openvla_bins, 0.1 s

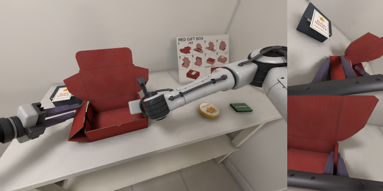R -22 40 551, -22 4 97, 96 -18 22, 9. L -298 67 465, 41 -14 90, 57 -74 -37, 42. Base. Head -16 39. Camera 410, 0 -78 -63

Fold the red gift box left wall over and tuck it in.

128 128 128 128 128 128 16 134 125 128 128 121 131 84 128 128 128 128 128
